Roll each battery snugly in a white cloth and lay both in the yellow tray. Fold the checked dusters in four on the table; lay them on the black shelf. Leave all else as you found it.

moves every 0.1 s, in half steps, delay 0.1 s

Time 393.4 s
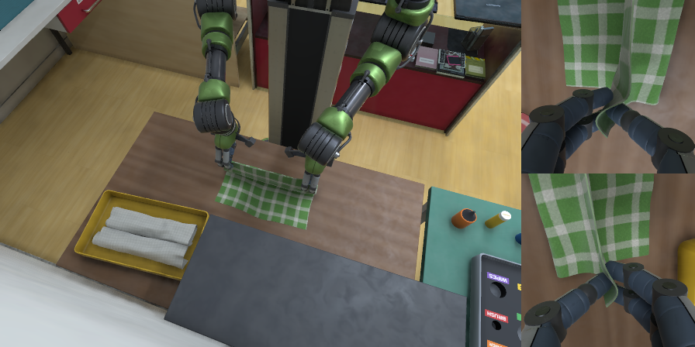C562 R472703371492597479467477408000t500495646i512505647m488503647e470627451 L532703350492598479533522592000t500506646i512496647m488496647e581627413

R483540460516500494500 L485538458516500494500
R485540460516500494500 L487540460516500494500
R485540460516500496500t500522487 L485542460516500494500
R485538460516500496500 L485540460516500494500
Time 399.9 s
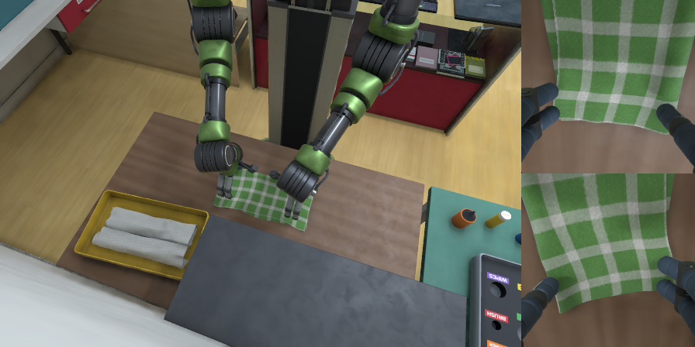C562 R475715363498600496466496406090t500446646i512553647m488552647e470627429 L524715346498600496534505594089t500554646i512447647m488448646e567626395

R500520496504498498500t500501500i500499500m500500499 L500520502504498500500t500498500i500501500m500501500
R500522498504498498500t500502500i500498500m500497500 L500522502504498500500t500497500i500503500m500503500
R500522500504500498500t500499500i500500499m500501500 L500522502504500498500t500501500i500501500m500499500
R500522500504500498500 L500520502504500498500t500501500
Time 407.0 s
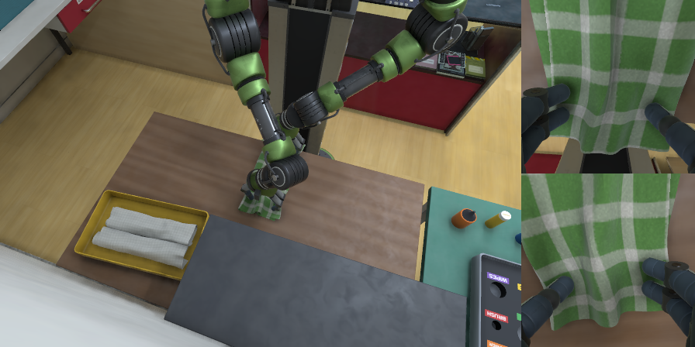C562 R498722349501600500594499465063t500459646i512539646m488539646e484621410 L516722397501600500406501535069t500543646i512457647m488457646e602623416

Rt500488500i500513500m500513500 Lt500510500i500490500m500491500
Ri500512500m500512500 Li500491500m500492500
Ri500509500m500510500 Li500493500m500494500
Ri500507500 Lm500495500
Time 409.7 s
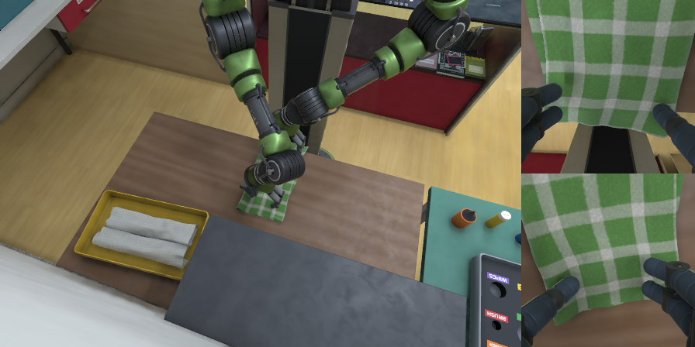C562 R498717350504600498592495461051t500468644i512537646m488536646e481623415 L516717397502600499408502539082t500550646i512451647m488451647e604622417

R465480531498528488500t500492502i500503501m500504501 L518484496494528494500t500491500i500508500m500508500
R455484543498532488500t500495500i500503500m500504500 L524488494490534494500t500498500i500501500m500502500
R449486551500536488500t500499500i500500499m500501500 L528490494488538494500t500494500i500505500m500506500
R445488559500540488500t500498500i500501500m500502500 L532492495488542494500t500502500i500501500m500499500
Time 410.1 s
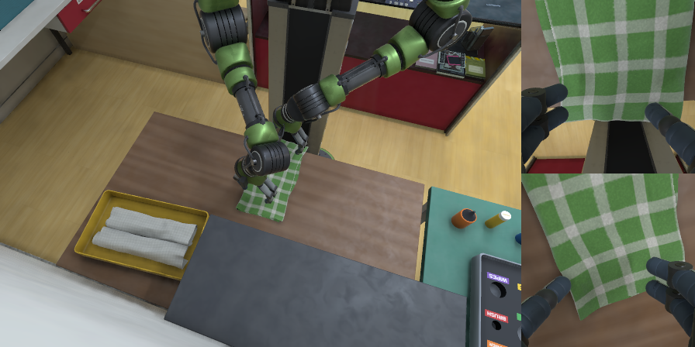C562 R493714354511599495585488449068t500457646i512542647m488542647e476626424 L519714396505600495415506552069t500542646i512456647m488456647e605622418

R447488563500542488500t500502500i500499500m500499500 L532494493486544494500t500499500i500501500m500501500
R453492565500544488500t500506500i500496500m500495500 L534496493486546496500t500502500i500501500
R461494565500542488500t500503500i500498500m500497500 L532496493484546496500t500499500
R475496560498542488500t500505500i500495500m500496500 L530496495484544498500t500496500i500503500m500503500
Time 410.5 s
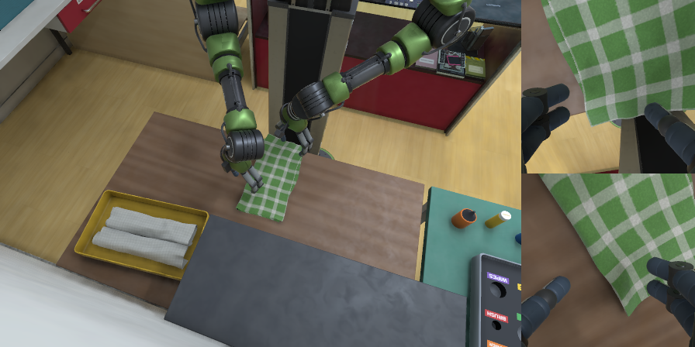C562 R484712363516598492570483431069t500457646i512542647m488543647e471627436 L524713394505599486430513570068t500543646i512457647m488457647e607621419

R489496556496540488500t500500499i500499500m500499500 L528498496484542498500t500498500
R501498556496538488500t500499500 L526500498484542500500t500495500i500504500m500504500
R511500556494536486500t500501500i500499500m500499500 L524502500484540500500t500499500i500501500m500501500
R515500560494536486500t500501500 L524502504484540502500t500496500i500503500m500503500
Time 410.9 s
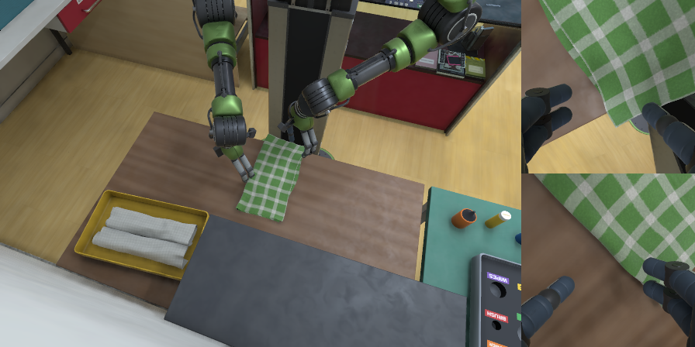C562 R481712373520597486551477417063t500460645i512540647m488540647e470627447 L529713393501597477449521584063t500540646i512460647m488460647e610620420

R517500566492534486500t500501500i500499500 L524502506484540502500t500499500i500501500m500501500
R519502570492534486500t500504500i500496500m500496500 L526504510484540504500t500501500i500502500m500502500
R521502574490534486500t500501500i500499500m500499500 L526504512482540504500t500500499i500501500m500501500
R521504574490534486500t500504500i500497500m500497500 L524506514482540506500t500501500i500502500m500502500
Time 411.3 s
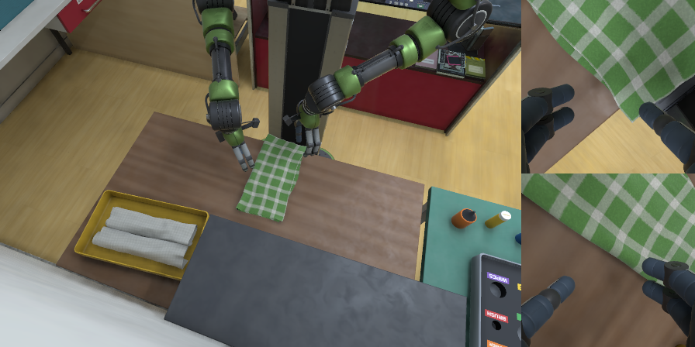C562 R484712382524594478532470410061t500461645i512538647m488539647e468625460 L533713394493595469469528591059t500538646i512461647m488461647e615618420

R523504576488532488500t500501500i500499500m500499500 L524506514482540506500t500499500i500501500m500501500
R523504576486532488500 L520508516482538506500t500496500i500503500m500503500
R523504576484532488500t500501500i500499500m500499500 L518508516482538506500t500499500i500501500m500501500
R523506574484530488500m500498500 L512508518482538508500t500496499i500504499m500504499
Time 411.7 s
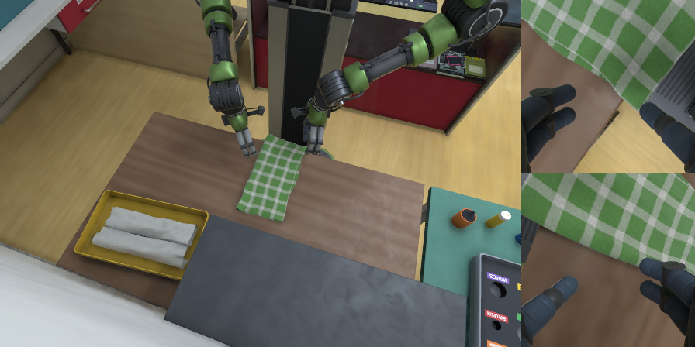C562 R488712394525591467512463408057t500463645i512537647m488537647e466620475 L536714396482591462489537592057t500537645i512463647m488463647e621615417

R525508570482528490500m500499500 L510510518482538508500t500499500i500501500m500501500
R525512562484524492500t500504499i500496499m500497499 L504510518484532508500t500496500i500503500m500503500
R525514552486520494500t500501500i500499500m500499500 L500512516486526508500t500501500i500501500m500500501
R525514542488516496500i500499500 L496512514488522506500
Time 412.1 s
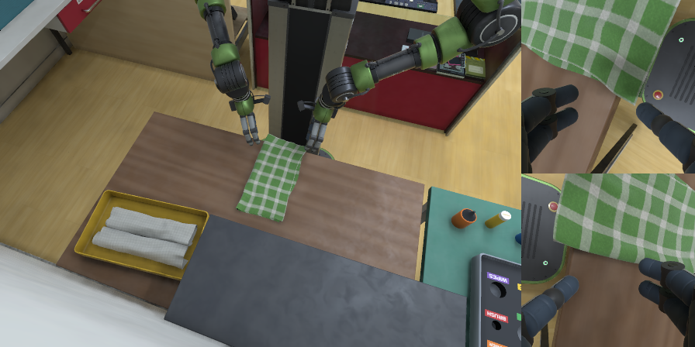C562 R492714405523586454495454411054t500465645i512535647m488535647e455614486 L538716398470585458506546589052t500534645i512465647m488465646e626613408

R527516538488516496500 L496512514490520506500t500502500m500501500
R527518530488514498500m500499500 L494514512490520506500m500501499
R528522523486514498500 L492516512488520506500
R530524519486514498500i500499500 L490518512488520506500t500499500
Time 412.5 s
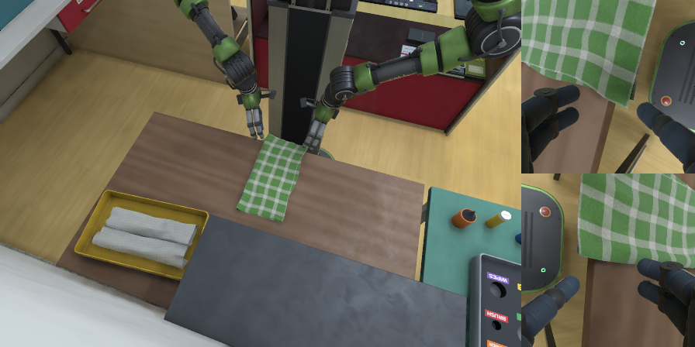C562 R496716411519582446486448416053t500465645i512535647m488535647e434612477 L537718401462581456514552584052t500535645i512466646m488466647e625613399

R536530513486516496500 L486522510488522508500
R538534503486516496500 L484528504488522508500
R536534495486516498500 L482530500488520508500
R530530491488512498500 L484526498490516506500
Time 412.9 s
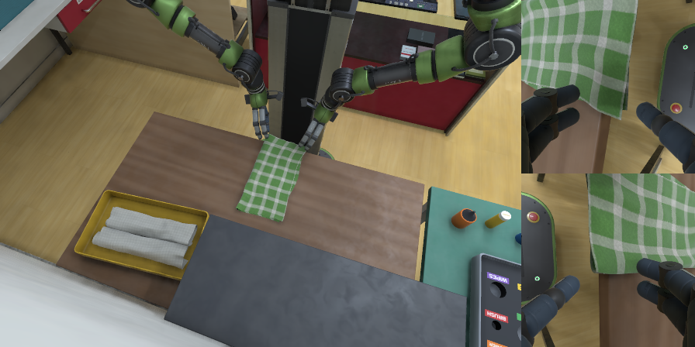C562 R501721413515577438479441422052t500465645i512534647m488534647e424614453 L535721402453577456522558578051t500535645i512466646m488466646e621614392

R520520494 L488518500492512504500
hold
R504504500500502500500 L496504502
hold
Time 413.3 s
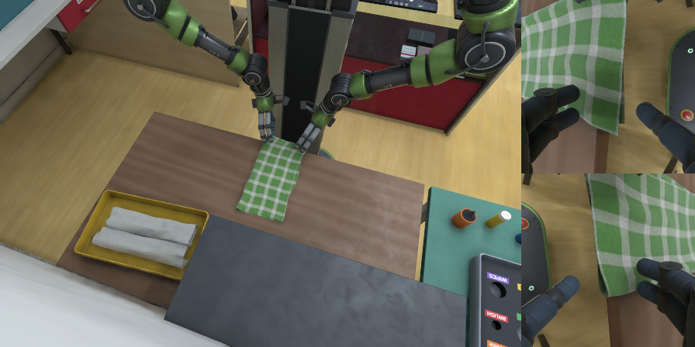C562 R505724411512573433475437427052t500465645i512534647m488534647e429617446 L532724402447573456526563573051t500535645i512466646m488466646e618616392

hold
hold
R500500498 L500500498
R500500494t500499500i500501500m500501500 L498500496t500501500i500499500m500499500
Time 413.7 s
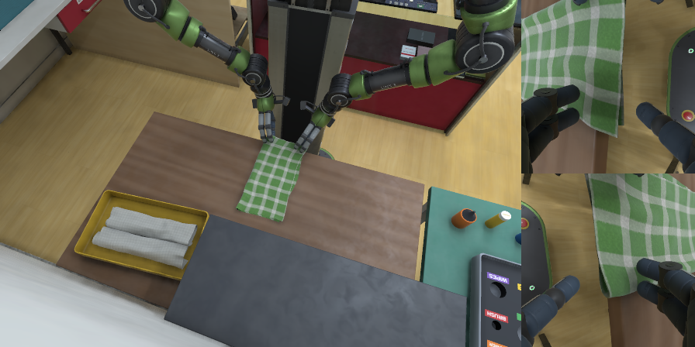C562 R505725411512573433474437426052t500465645i512534647m488534647e429617446 L532725402447573456526563573051t500535645i512466646m488466646e618616392

R498502490 L496502492
R498502486498500498500t500498500i500502500 L494502488t500502500i500498500m500498500
R496502482t500499500m500501500 L492502482
R496502478i500501500 L492502478
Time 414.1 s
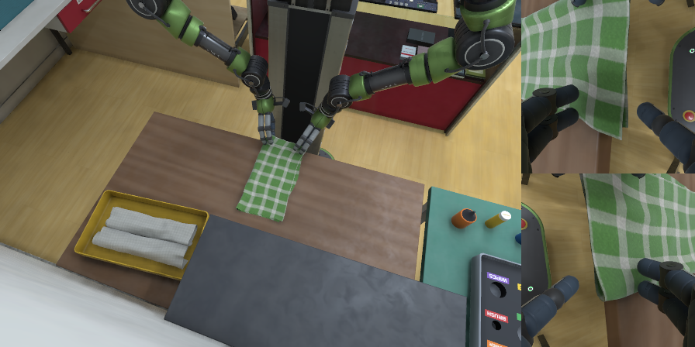C562 R505725410512573433474437427054t500464645i512535647m488535647e429617449 L532725400447573456526563573053t500536645i512465646m488465646e619616395

R494502474 L492502476
R492502474t500501500i500499500m500499500 L492502474i500501500
R494500478 L492500478t500496500i500503500m500503500
R494500484t500503500i500497500m500497500 L494500482t500497500
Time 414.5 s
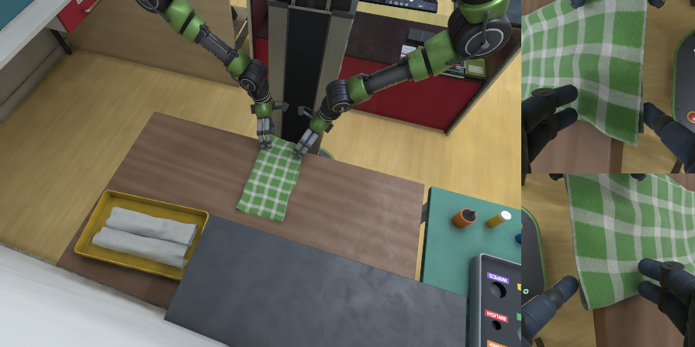C562 R504725406512573433474437427054t500464645i512535647m488535647e432618455 L530725396447573456526563573055t500536645i512465646m488465646e619617404

R498498490t500504499m500496499 L496496490t500496500i500503500
R498494494t500503500i500497500m500497500 L498494494t500490498i500508499m500507499
R500492496t500504500i500497500m500497500 L500494498500500498500t500498500i500501500m500501500
R500492498t500509499i500492499m500493499 L500494500t500493499i500506499m500506500
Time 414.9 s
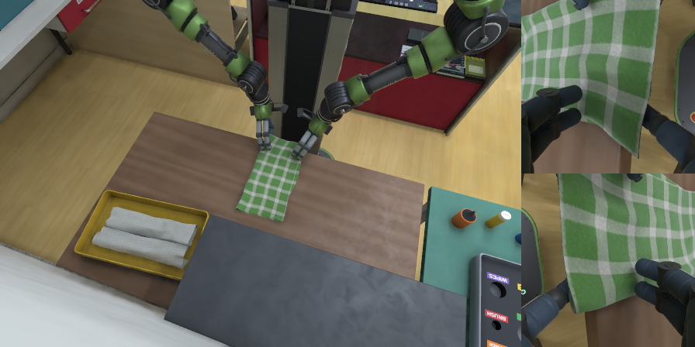C562 R503725404512573433474437427048t500467645i512532647m488532646e433618459 L529725395447573456526563573042t500529644i512470646m488470646e619617409

R500494502t500501500i500499500m500499500 L500494502i500504500
R502494504t500505499i500495499m500495499 L500494502t500496500i500504500
R502494504t500505500i500496500m500496500 L502494504t500496500i500503500m500503500
R502494506t500506499 L502494504t500496500i500503500m500503500
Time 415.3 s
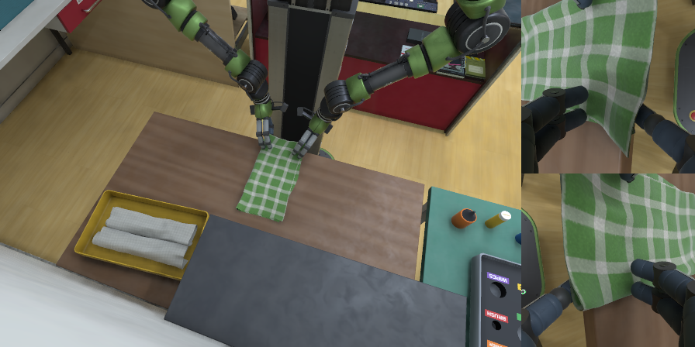C562 R504724404512573433474437427039t500472645i512528646m488527646e433617459 L530724395448573456527563573036t500527645i512474646m488474646e620616408

Ri500497500m500497500 L502494506
R502496506t500504500i500497500m500497500 L502494506t500496499i500503500m500503500
R502494506t500503500i500497500m500497500 L502494506t500496499i500503500
R502494506t500503500i500497500m500497500 L502494506m500502500
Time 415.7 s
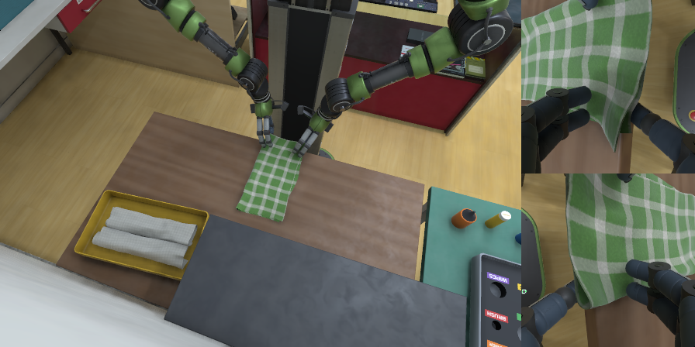C562 R504723405512573433474437427030t500477644i512524646m488523646e432617458 L530723396448573456527563573029t500523644i512477646m488477646e620616407

R502494506t500504499i500496499m500497499 L502494506t500496500i500503500m500503500
R502494506t500504499i500496499m500496499 Lt500496500i500503500m500503500
Rt500500501i500498501m500499501 L502496506t500495499i500504499m500504499
R502496506t500501501i500498501m500498501 L502496506t500499502i500503501m500503501
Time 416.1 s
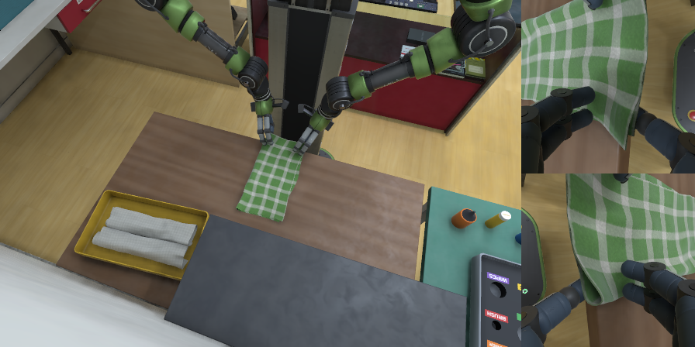C562 R504722406512573433474437427022t500481644i512520645m488519645e430617456 L530722397448573456527563573022t500519644i512480646m488480646e621616405

R502496504t500501502i500497501m500498501 L502496506t500499502i500503501m500503501
R502496506t500507501i500496500m500493500 L502496504t500499502i500503501m500506501
Rt500504500i500495500m500496500 L502496504t500496500i500504500m500504500
R502498506t500505500i500495500m500496500 L502498504t500495500i500505500m500505500
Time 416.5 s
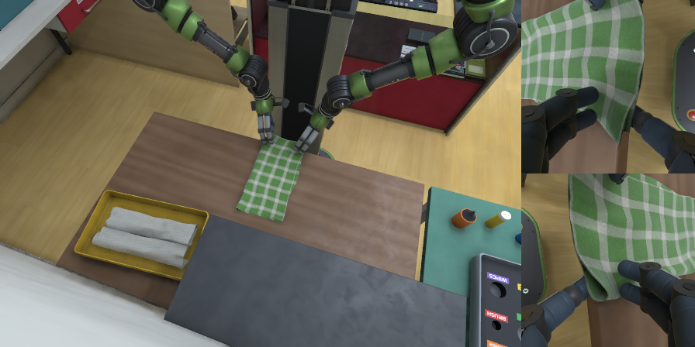C562 R504722407512573433474437427016t500484646i512517646m488516646e430617455 L531722397448573456527563573016t500517646i512484647m488484647e621615403

Rt500505500i500495500m500496500 L500498504t500495500i500505500m500505500
Ri500495500m500496500 L500498504t500495500i500505500
Rt500505500i500495500m500496500 Lt500495500i500505500m500505500
Rt500505500i500495500m500496500 Lt500495500i500505500m500505500
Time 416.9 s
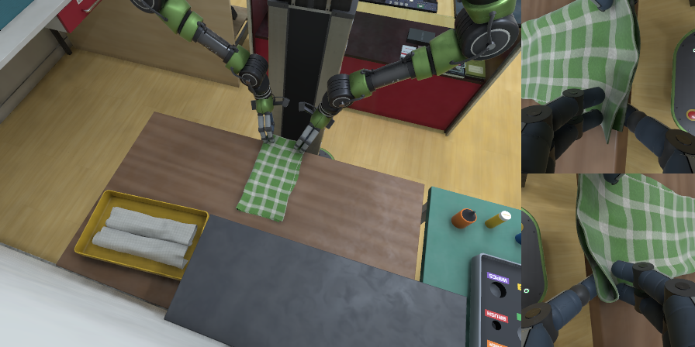C562 R505721407512573433474437427006t500489646i512511647m488512646e429616454 L531721398448573456527563573005t500511646i512489647m488489647e622615402

Rt500505500i500495500m500496500 L500500502t500495500i500505500m500505500
R500500502t500505500i500495500m500495500 Lt500495500i500505500m500505500
Rt500506500i500494500m500495500 Lt500494499i500506499m500506499
Rt500507499i500493499m500494499 Lt500498499i500507499m500507499
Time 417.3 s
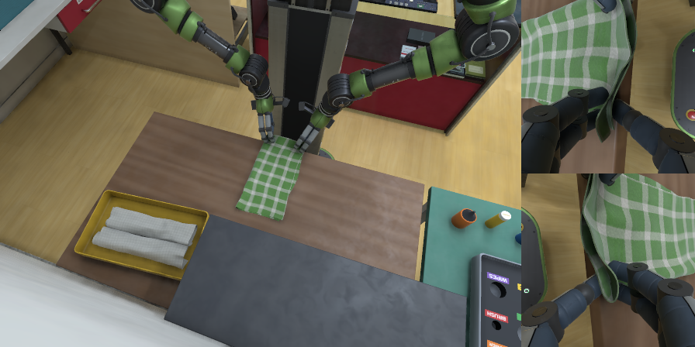C562 R505721407512573433474437427000t500492647i512508648m488509647e429616454 L531721398448573456527563573000t500509647i512492648m488491648e622615401

Rt500502499i500492499m500493499 Li500508499m500508499
Rt500502498i500496498m500492499 Lt500488495i500509496m500510496
Rm500491499 Lt500479489i500514492m500515492
R500500502t500512495i500491496m500493496 Lt500472485i500518489m500519489
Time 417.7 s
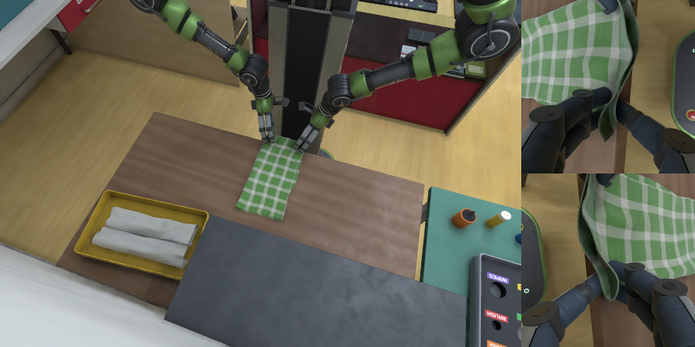C562 R505721407512573433474437427000t500491647i512506648m488507649e429616454 L531721398448573456527563573000t500510647i512494648m488494648e621615401

Rt500517493i500487495m500490494 Li500519490
Ri500488495
Rm500490495 Lt500476487
hold
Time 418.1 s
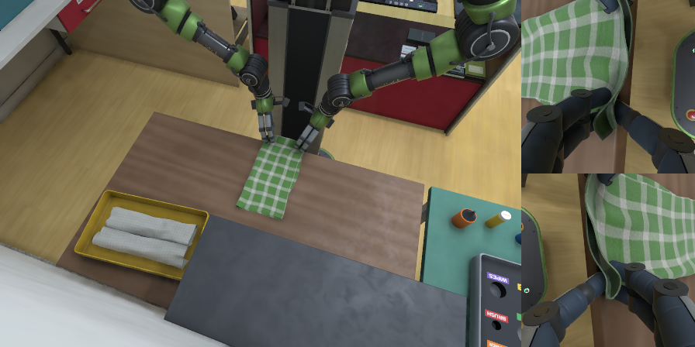C562 R505721407512573433474437427000t500493647i512506648m488508648e429616453 L531721398448573456527563573000t500507646i512494647m488494647e621615401

Ri500487494m500489495
Rt500516493
Rt500516492i500486494m500488495
Rt500517492
hold
Rm500487494
R500496498t500518491i500485493 L500496500
R500490496502500500500m500486494 L500492498502498500500
R498482492504500500500t500519491i500484493 L498484492
R496474488506498498500t500519490m500486493 L496474486504498500500
R492466482506498498500t500520490i500484492m500486493 L494466482506498498500
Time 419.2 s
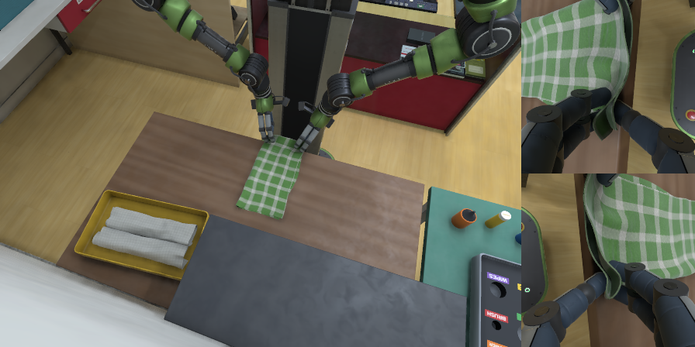C562 R505720406513574434474438426000t500493647i512506648m488507648e429616455 L530720397448574457526562574000t500507646i512494647m488494647e622615403

R490460476508498498500i500483492 L492458476508498498500
R490456472508498498500m500485493 L490456472508498498500
R489454468508498496500t500521489 L489456470510498498500
R487456466510500496500 L489456468510498498500
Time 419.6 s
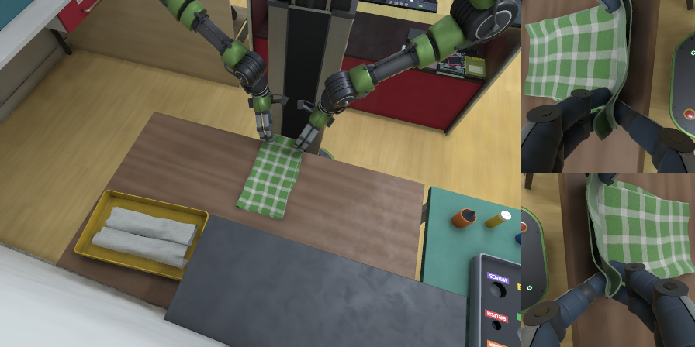C562 R503713403514577437474442423000t500493647i512506648m488507647e432615467 L529713394450576459526558577000t500507646i512494647m488494647e624614414

R485456464510500496500i500482492 L489458464510498496500
R485458462510500496500t500522488i500482491m500484492 L487458462510500496500
R485460460510500498500 L485460460510500496500
R485462458510500498500i500481491 L485462458510500496500
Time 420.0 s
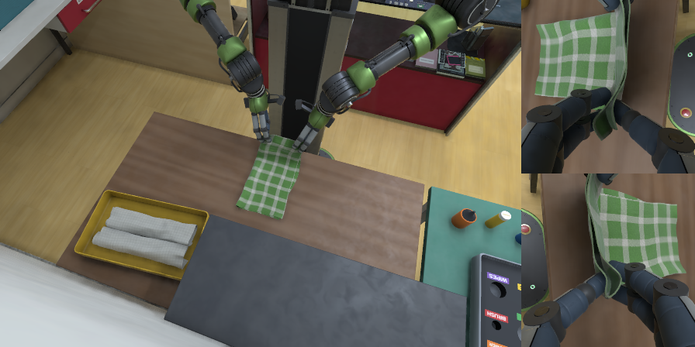C562 R501706397516580442472447420000t500493647i512506648m488507647e442614479 L527707388451579464527553580000t500507646i512494647m488494647e620614427

R483464456510500498500t500523488 L485464456510500496500
R483468454512500496500m500483492 L485468454512498496500
R483470452512500496500t500524487 L485470452512498496500
R481474452512500496500i500480490 L485474452512500496500
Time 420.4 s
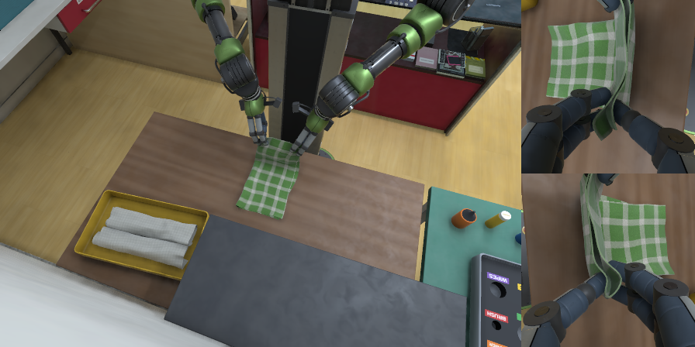C562 R498701390518583447472453417000t500493647i512506648m488507647e454616481 L525701381453583469528547584000t500507646i512494647m488494647e611616433

R481476450512500496500t500524486m500482491 L483476450512500496500
R481480448512500496500t500525486i500479490 L481480450512500496500
R481486448514502498500 L481486448512500496500
R481494448514502498500 L483494448514500494500
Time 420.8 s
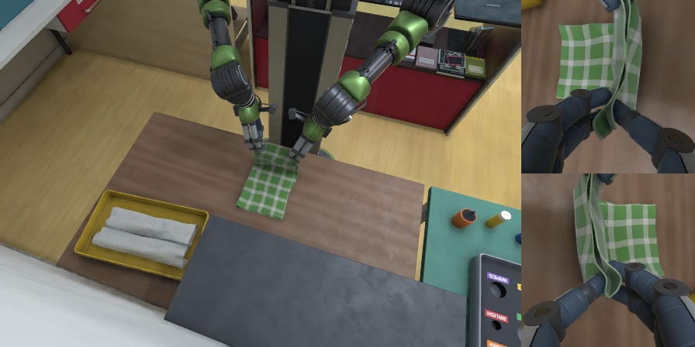C562 R495697382520586453471459414000t500493647i512506648m488507647e463620476 L522697373455586474529541587000t500507646i512494647m488494647e601620432

R481502448514500496500 L483502448514500494500
R479512448514500496500 L483510450514500496500
R479518448514500496500 L483518450514500496500
R481524452514500496500 L483524452514500496500
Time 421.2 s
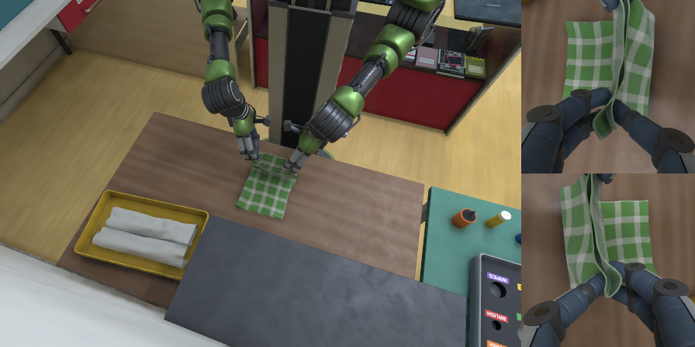C562 R492698374522589459470467411000t500493647i512506648m488507647e468623466 L519698365457588481530533589000t500507646i512494647m488494647e592624426

R483526454514500496500 L483528454514500494500
R483528456514500496500 L485530456514500494500
R483530458514500496500 L485530458514500494500
R485532462514500496500 L487532462514500496500
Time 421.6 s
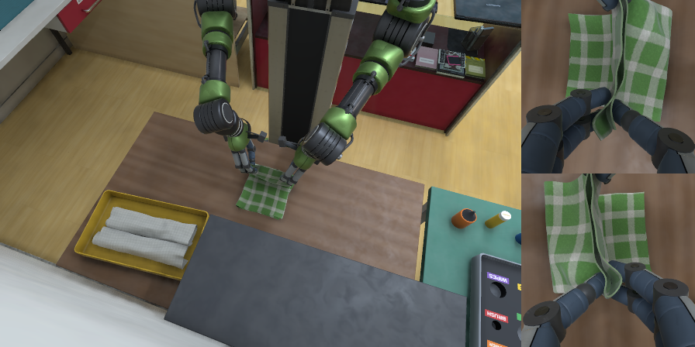C562 R489702366525591467469475408000t500493647i512506648m488507647e470626454 L516703358460591489531525592000t500507646i512494647m488494647e583626417

R487532466514500496500 L489532466512500496500
R490528472512500498500 L492528474510500496500
R492522480508500498500 L494522480508500496500
R494514488 L496514488
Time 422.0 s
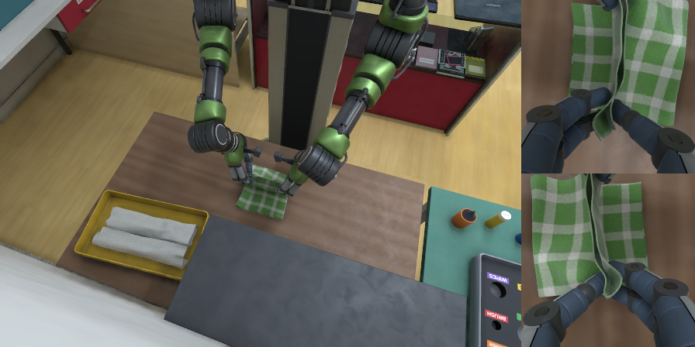C562 R487708361527593474468483407000t500493647i512506648m488507647e470627443 L514708352462592495531518593000t500507646i512494647m488494647e576627408

R498508494502500500500
hold
R500500502
hold
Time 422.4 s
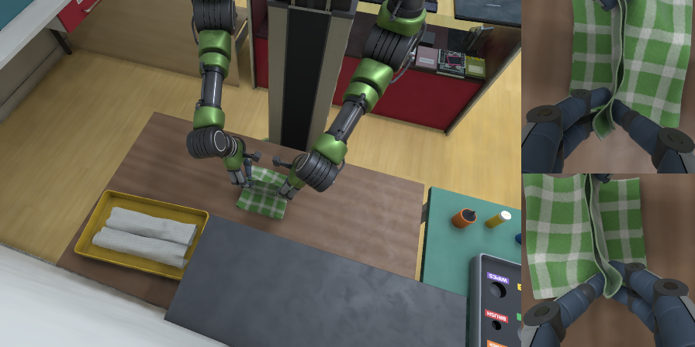C562 R487709359527593475468484406000t500493647i512506648m488507647e470627439 L514709351463593497531516594000t500507646i512494647m488494647e574627405

hold
R498502498502500500500 L500502498502500500500
R496504496502500498500 L498506494
R494508490504500498500 L496510490504500500500
R494512486506500498500 L494514486506500498500
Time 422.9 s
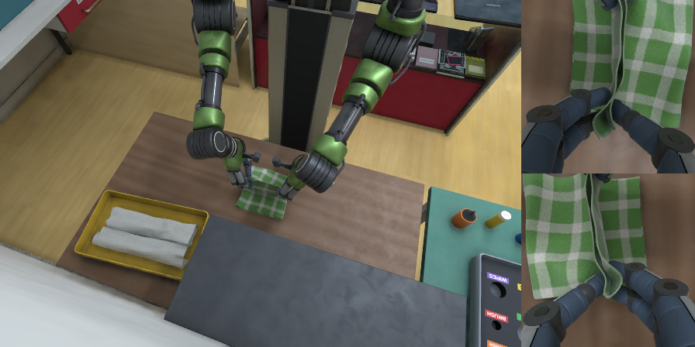C562 R487710359527593476468485406000t500493647i512506648m488507647e470627438 L514710350463593497531515594000t500507646i512494647m488494647e574627404

R492516482508500498500i500479489 L494518482508500498500
R490518480508500496500 L492520478510500496500
R490520478510500496500 L492522478510500496500
R490520478510500496500 L492522478512500496500
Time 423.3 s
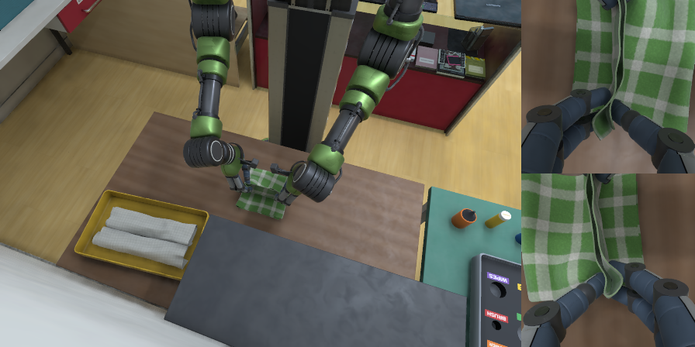C562 R485712356529593479468489406000t500493647i512506648m488507647e470627432 L512713348464593501531511594000t500507646i512494647m488494647e570627398

R492520480512500498500 L492520480510500496500
R492516482510500498500 L494518480510500496500
R494512486508500498500 L496514486508500498500
R496508490506500498500 L498510490506500498500
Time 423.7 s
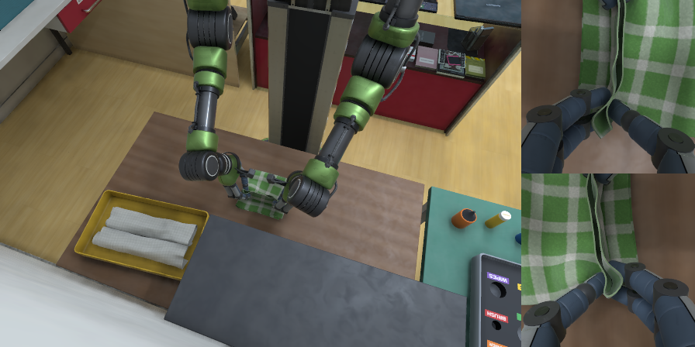C562 R484716353531594485468495405000t500493647i512506648m488507647e469626423 L511716344466594507532505595000t500507646i512494648m488494647e565625390

hold
R498502498 L500500498
hold
hold
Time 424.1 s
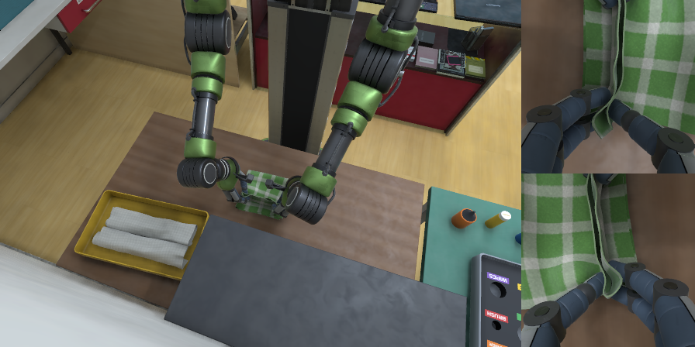C562 R483717351532594487468498405000t500493647i512506648m488507647e468625418 L510718343467594509532502595000t500507646i512494648m488494647e563624386

R500498502
hold
hold
R500500500 L500500500
Rt500522488i500481491m500484492 L500502500t500479488i500517491m500516491
